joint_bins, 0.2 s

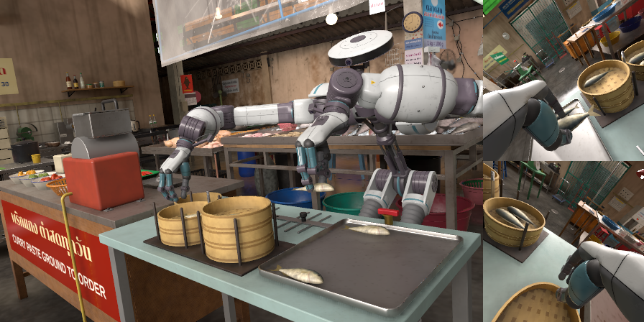R joints 129 64 -94 101 67 -60 44, 831 -366 74, 0 1 -100, 100 -1 0, 19, tips 22 38 153, 30 77 155, 5 77 154. L joints 125 52 -79 105 57 -76 54, 843 225 167, 9 4 -99, -100 0 -9, 16, tips 22 -33 153, 23 -83 155, 9 -55 81. Torso joints 290. Base. Camera 1598 749 379, -69 -71 -15, -70 71 -11

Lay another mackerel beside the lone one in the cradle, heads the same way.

128 128 128 128 128 128 128 40 128 128 128 128 128 128 128 128 128 130 109 126 115 121 125 132 2 128 128 128 128 128 128 128 128 128 129 128 128 128
